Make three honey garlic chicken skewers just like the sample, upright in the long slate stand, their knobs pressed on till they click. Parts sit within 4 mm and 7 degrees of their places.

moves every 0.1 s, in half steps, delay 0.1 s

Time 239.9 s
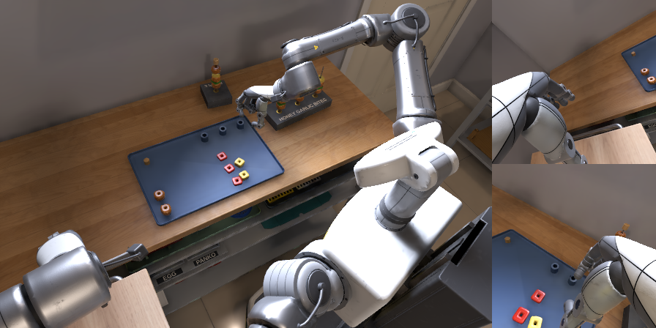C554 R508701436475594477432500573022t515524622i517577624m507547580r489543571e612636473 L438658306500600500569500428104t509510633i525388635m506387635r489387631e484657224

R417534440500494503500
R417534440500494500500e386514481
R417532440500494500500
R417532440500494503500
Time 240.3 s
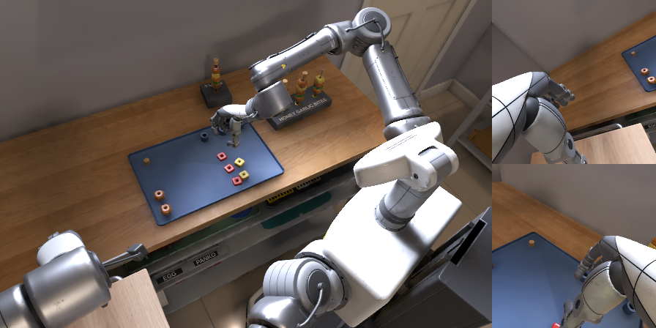C554 R492708424477594475429501570022t515524622i517577624m507547580r489543571e593639470 L438658306500600500569500428104t509510633i525388635m506387635r489387631e484657224

R418534442500494503500
R418534442501494501500
R417532440501494501500
R417532440500494503500
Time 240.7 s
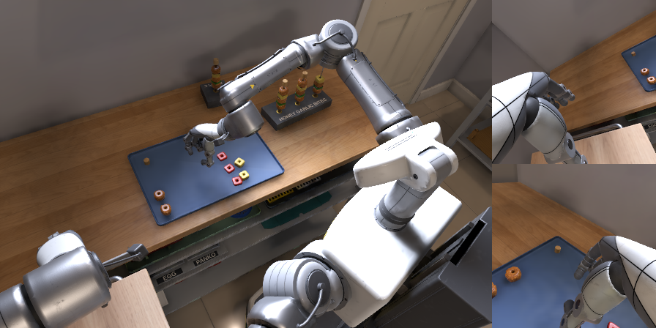C554 R471716409478594474425501566022t515524622i517577624m507547580r489543571e565646460 L438658306500600500569500428104t509510633i525388635m506387635r489387631e484657224

R419532443500496503500
R426530448500496503500
R440524457500496503500
R455516471
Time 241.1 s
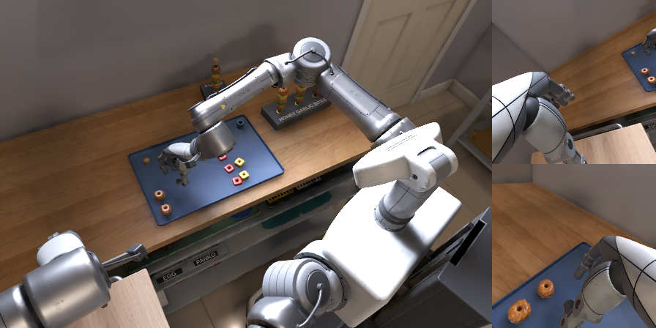C554 R455723397479594473423500564022t515524622i517577624m507547580r489543571e550653449 L438658306500600500569500428104t509510633i525388635m506387635r489387631e484657224

R471508483501498501500
R486504491
hold
hold
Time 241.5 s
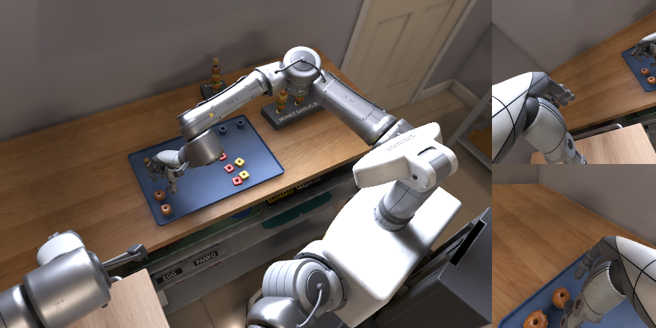C554 R450725394479594474422500563022t515524622i517577624m507547580r489543571e547655446 L438658306500600500569500427104t509510633i525388635m506387635r489387631e484657224

hold
R501498501
R500500500
R497516497
R495534494499500501500
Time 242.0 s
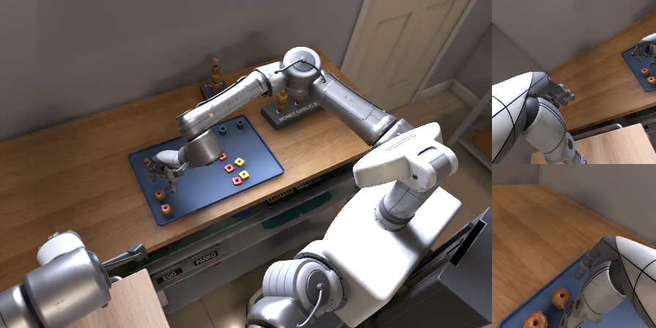C554 R450725394478594474422500563022t515524622i517577624m507547580r489543571e546655445 L438658306500600500569500427104t509510633i525388635m506387635r489387631e484657224

R492542491
R493540490
R496528493500500500500
R499514496
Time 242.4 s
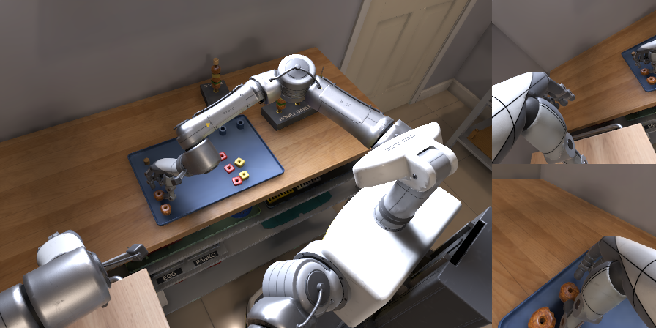C554 R448733393478594473422500563022t515524622i517577624m507547580r489543571e544660444 L438658306500600500569500428104t509510633i525388635m506387635r489387631e484657224

R502504496
hold
R503498500
hold
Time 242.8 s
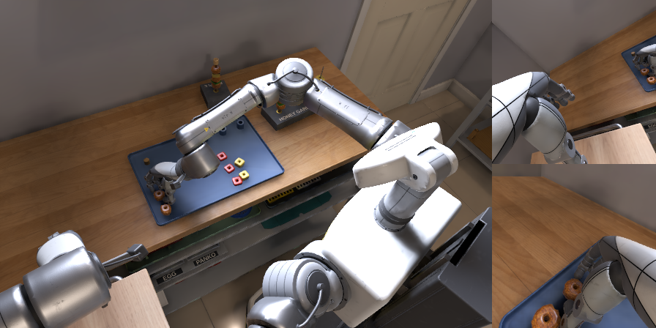C554 R448735392478594473422500563022t515524622i517577624m507547580r489543571e543662443 L438658306500600500569500427104t509510633i525388635m506387635r489387631e484657224

hold
hold
R504498502
R504496502
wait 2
R503498500
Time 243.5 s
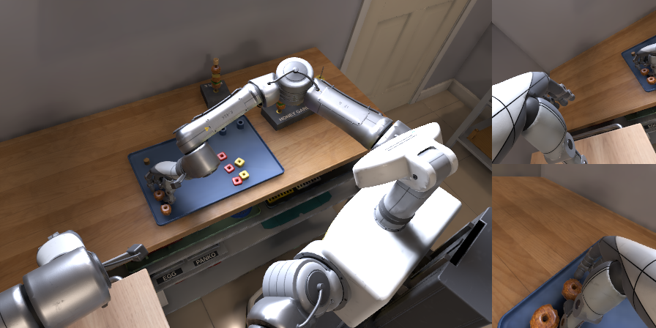C554 R448735392478594473422500563022t515524622i517577624m507547580r489543571e543662443 L438658306500600500569500427104t509510633i525388635m506387635r489387631e484657224

hold
Rt500504500i500496500
Rt501505500i501494500
Rt501505500
Rt501505500i501494500
Rt500501499i500498499
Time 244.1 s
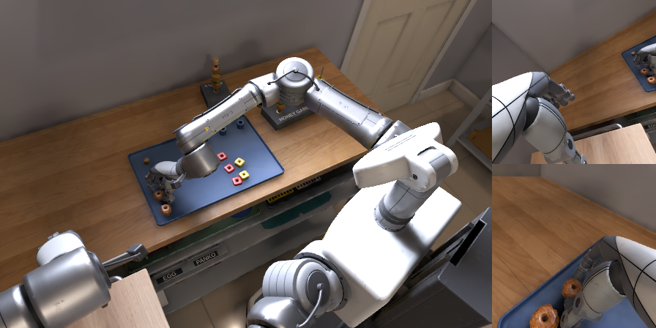C554 R448735392478594473422500563015t516528622i518572624m507547580r489543571e543662443 L438658306500600500569500427104t509510633i525388635m506387635r489387631e484657224

Rt500503499i500496498m500500498r500500499
R503486500t500504499m500500496r500500497
R503466500
R511446506m500500497r500500497
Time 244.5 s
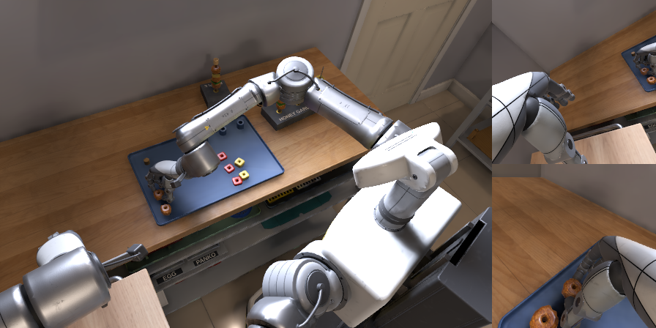C554 R448734393478594473422500563014t516529622i518571623m507547577r489544569e543661443 L438658306500600500569500427104t509510633i525388635m506387635r489387631e484657224

R525434518500502500500t500504499m500500497r500500497
R543436536t500504499i501496499m500500497r500500497
R562446551500504500500
R575452562500506500500t500504499m500501498r500501498e569458553
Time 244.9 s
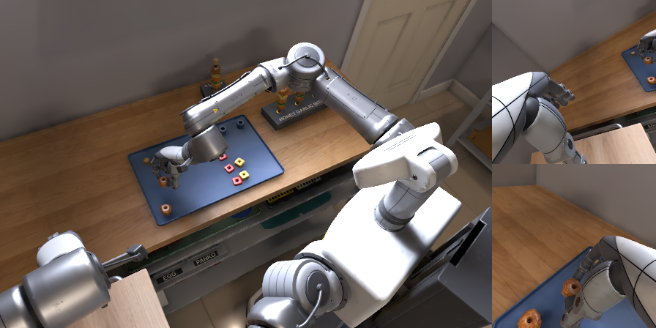C554 R454721398478594474423500564013t516529622i518571624m507547573r489544565e549653448 L438658306500600500569500427104t509510633i525388635m506387635r489387631e484657224

R582456567499506499500e578460554
R586460568499504499500
R584462569499504499500
R586462571500506497500
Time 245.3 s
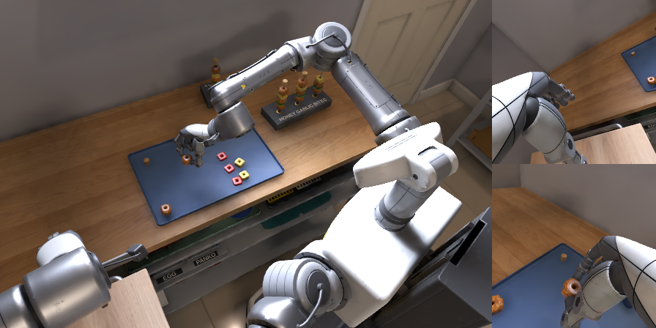C554 R471712412476594474426500567014t516529622i518571624m507548572r489545564e566644460 L438658306500600500569500427104t509510633i525388635m506387635r489387631e484657224

R586462571500506497500
R584462569500506500500
R586462571500506500500
R586462571500506497500
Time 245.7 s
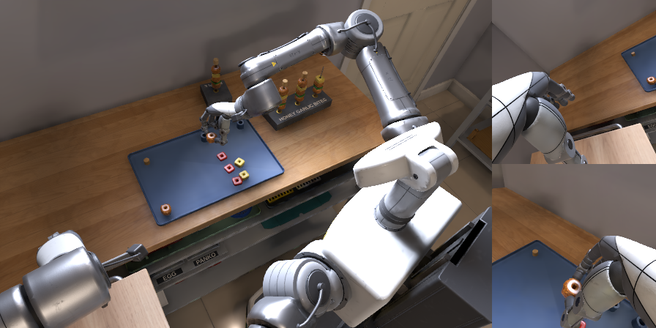C554 R488704428475594475429499570014t516529622i518571624m507548572r489545564e588640469 L438658306500600500569500427104t509510633i525388635m506387635r489387631e484657224

R586462571500504497500e610482514
R586462571499504499500
R586462571499506499500
R586462571500506497500
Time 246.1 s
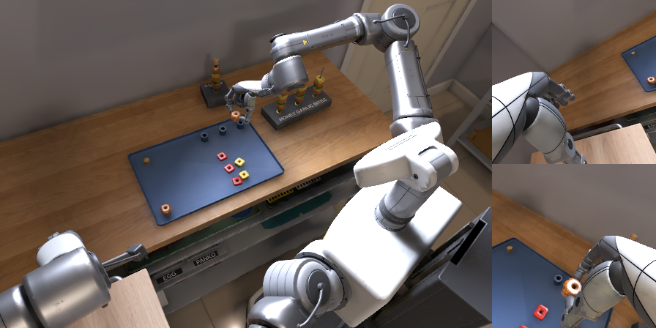C554 R508694445474594476432500573014t516529622i518571624m507548572r489545564e618636473 L439658306500600500569500427104t509510633i525388635m506387635r489387631e484657224

R586464571501506499500
R586466571500506500500
R586468571499506499500e603504480
R587474572499506499500e596506475
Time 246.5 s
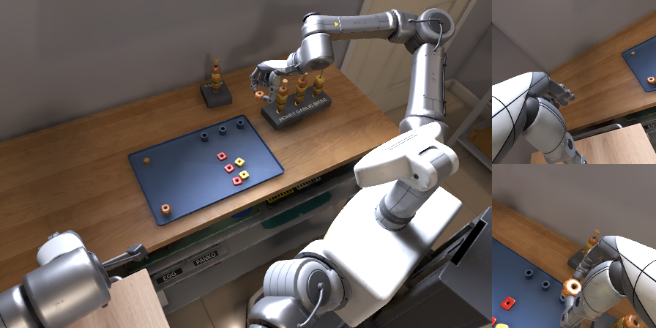C554 R524688459473594478435500576014t516529622i518571624m507548572r489545564e636637472 L438658306500600500569500427104t509510633i525388635m506387635r489387631e484657224

R587480572500506500500e592510471
R588486574500506500500
R587488572500506500500
R587494572500506500500
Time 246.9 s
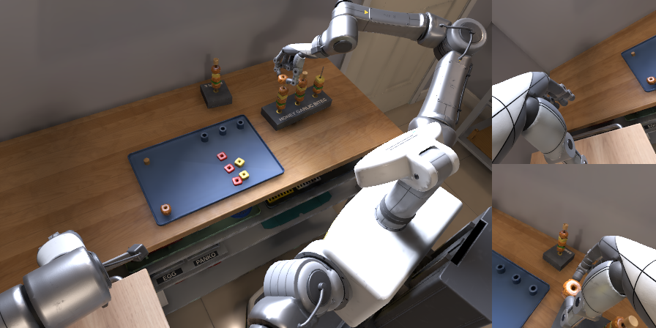C554 R542684475472594479439500579014t516529622i518570624m507548572r489545564e657639466 L439658306500600500569500427104t509510633i525388635m506387635r489387631e484657224

R588500571500506500500
R590504573500506500500
R587508572501506499500
R586514571500506497500
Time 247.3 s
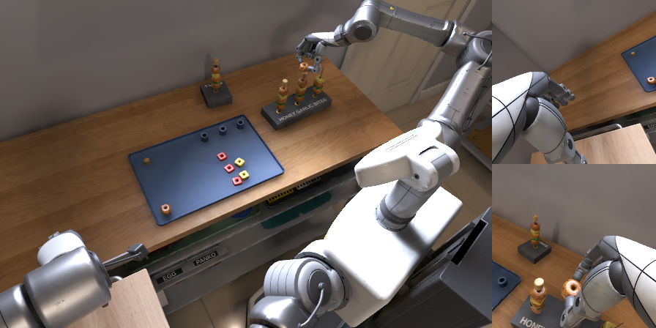C554 R561684491471594480442500582014t516529622i518570624m507548572r489545564e673643458 L439658306500600500569500427104t509510633i525388635m506387635r489387631e484657224

R583516568500506500500
R572516559500506500500
R558514547500506500500
R541510533
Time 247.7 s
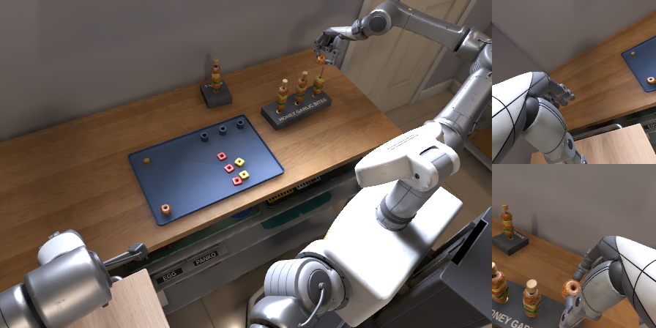C554 R577688505471594481445500584014t516529622i518570624m507548572r489545564e681644451 L439658306500600500569500427104t509510633i525388635m506387635r489387631e484657224

R525504518501502499500
R512500508
hold
hold
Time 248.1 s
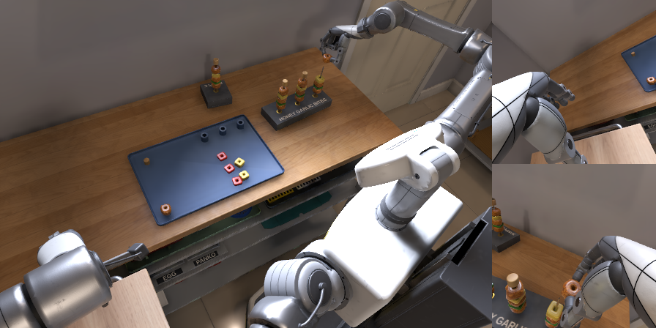C554 R582689509471594481446500584014t516529622i518570624m507548572r489545564e683644450 L439658306500600500569500427104t509510633i525388635m506387635r489387631e484657224

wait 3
R499500496
hold
R500498497
hold
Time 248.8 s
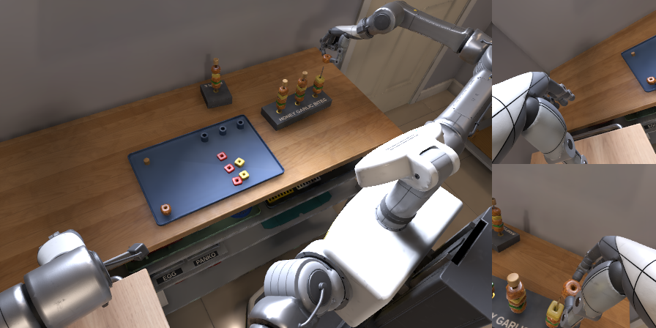C554 R582689509471594481447500585014t516529622i518570624m507548572r489545564e683644450 L439658306500600500569500427104t509510633i525388635m506387635r489387631e484657224

hold
R494504487
R486508475500500503500
R488512481
R496514493
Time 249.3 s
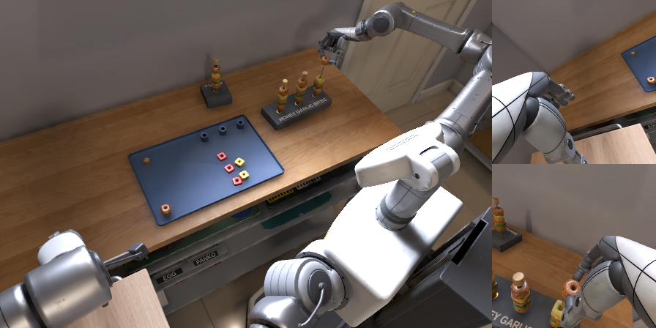C554 R580690506471594481447500585014t516529622i518570624m507548572r489545564e683644450 L439658306500600500569500428104t509510633i525388635m506387635r489387631e484657224

R501520499
R501526499
R501532499
R501536499
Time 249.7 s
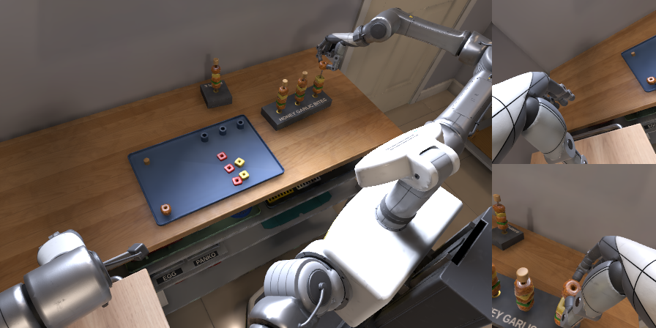C554 R579695505470594481447500585014t516529622i518570624m507548572r489545564e683645450 L439658306500600500569500427104t509510633i525388635m506387635r489387631e484657224

R501536499
R500532497
R500522497
R501512499
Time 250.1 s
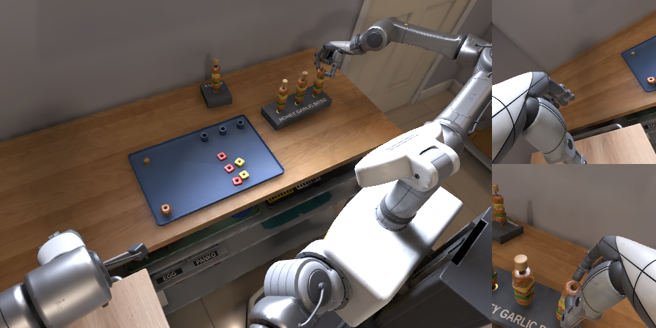C554 R579703505470594481447500584014t516529622i518570624m507548572r489545564e682646451 L439658306500600500569500427104t509510633i525388635m506387635r489387631e484657224

R503504500
hold
hold
hold
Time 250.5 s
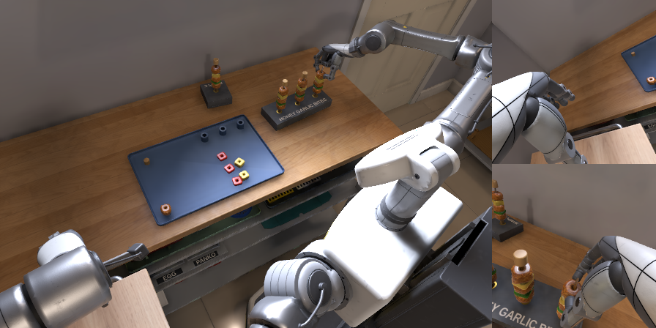C554 R579704505470594481447500585014t516529622i518570624m507548572r489545564e682646451 L439658306500600500569500427104t509510633i525388635m506387635r489387631e484657224

hold
hold
R501500499
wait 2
R501502499t500502500i500498500
Rt500500501i500499500
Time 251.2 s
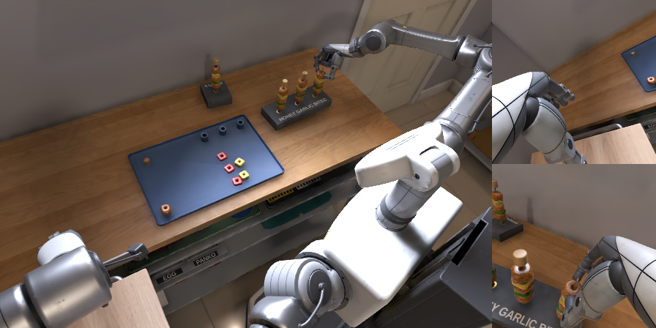C554 R579704505470594481447500585014t516529622i518570624m507548572r489545564e682646451 L439658306500600500569500427104t509510633i525388635m506387635r489387631e484657224

R501502499t500499500i500501500
R501502499t500499500
Rt500499500i500501500
R501494499t500499500i500501500
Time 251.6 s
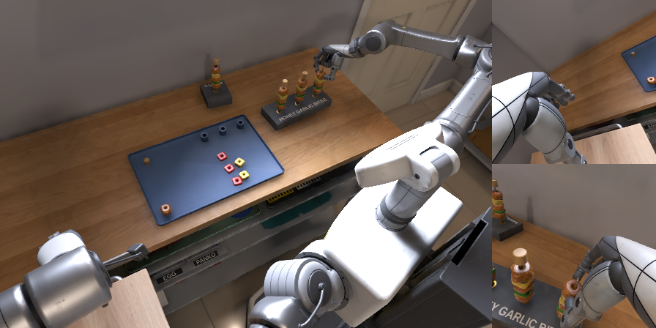C554 R579705505470594481447500585016t516528622i518572624m507548572r489545564e682646451 L439658306500600500569500427104t509510633i525388635m506387635r489387631e484657224

R501474499t500497500i500503500
R497452497
R481430488501500499500i500503500m500499503r500499503
R459422475i499502500m500499505r500499505
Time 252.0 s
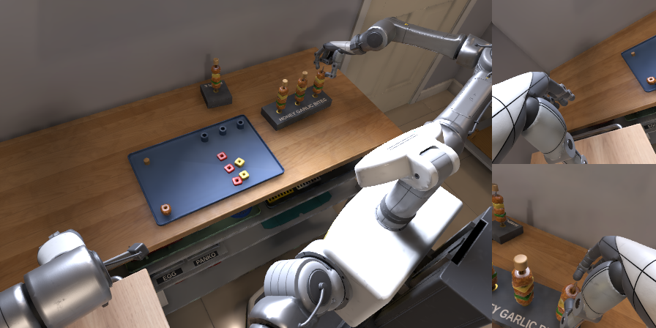C554 R579700505470594481447500585019t516525622i518575624m507548572r489545564e683645450 L439658306500600500569500427104t509510633i525388635m506387635r489387631e484657224

R433434461500500497500m500499506r500499505
R413456452502500496500m500500505r500500504e447484540
R404472447e435482545
R402478445503502497500
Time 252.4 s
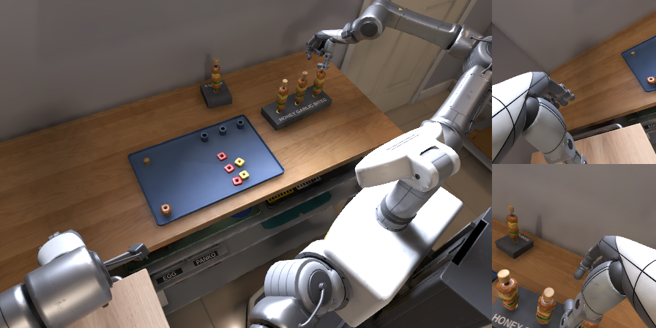C554 R566687498472594482447500585020t515525622i517576624m507547578r489543570e675643456 L439658306500600500569500428104t509510633i525388635m506387635r489387631e484657224

R404490444502502496500r500500501
R402496443503500497500
R401502444503500497500e403482539
R401506444503500497500e396480534
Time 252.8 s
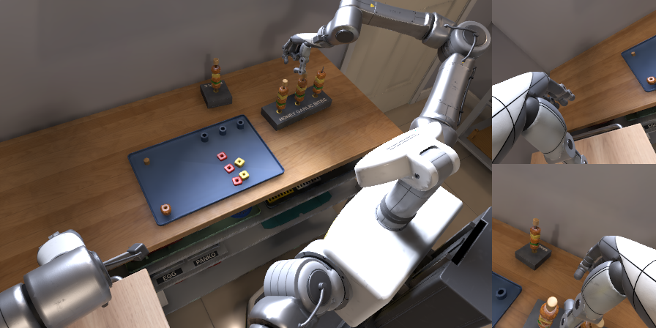C554 R544685486474595484448500585021t515525622i517576624m507547580r489543571e658640466 L439658306500600500569500427104t509510633i525388635m506387635r489387631e484657224

R404512444503500497500e391482528
R405518446503500497500
R406524447503502497500
R406528447503502497500
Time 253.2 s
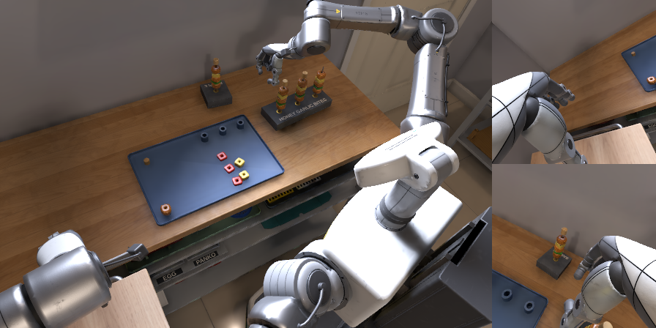C554 R523688474477596486448500585021t515525622i517576624m507547580r489543571e635636472 L438658306500600500569500428104t509510633i525388635m506387635r489387631e484657224

R406532447503500497500
R409536447503500497500e381500497
R411538449e382502488
R411538449501500499500
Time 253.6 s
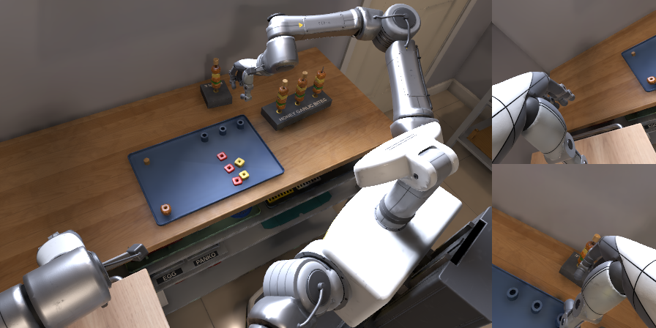C554 R502695463480597488448500586021t515525622i517576624m507547580r489543571e609636473 L438658306500600500569500428104t509510633i525388635m506387635r489387631e484657224

R411538449503502497500
R411538449503502497500
R411538449
R412538450501500499500
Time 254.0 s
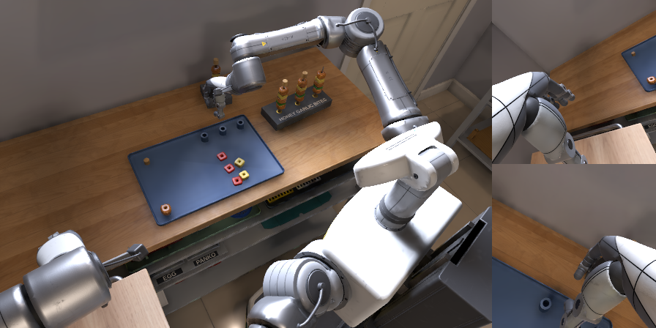C554 R482704452483598489449500586021t515525622i517576624m507547580r489543571e584639468 L438658306500600500569500428104t509510633i525388635m506387635r489387631e484657224

R410538451503500497500
R409538450
R409540450503500500500
R412538450503502497500
